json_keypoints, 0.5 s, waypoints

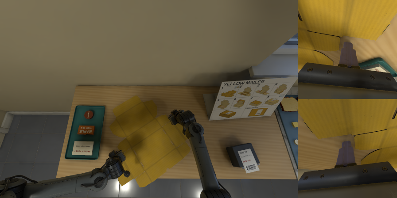R 442 -150 865, 28 19 -94, -56 83 0, 0. L 211 194 864, 28 19 -94, -56 83 0, 0. Base. Head 0 69. Camera 216 0 1764, 36 0 -93, 0 -100 0
{"right": {"points": [407.6, -172.8, 977.4, 447.2, -158.2, 864.5, 436.0, -141.6, 864.6]}, "left": {"points": [176.5, 171.3, 976.7, 205.1, 202.7, 864.0, 216.2, 186.1, 864.0]}, "base": [0.0, 0.0, 0.000], "head": [0.001, 1.200]}

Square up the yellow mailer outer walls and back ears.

{"right": {"points": [404.9, -172.6, 964.2, 444.8, -158.0, 851.5, 433.7, -141.4, 851.5]}, "left": {"points": [176.3, 167.9, 964.7, 204.6, 199.4, 852.0, 216.2, 182.1, 852.0]}, "base": [0.0, 0.1, 0.000], "head": [0.004, 1.200]}
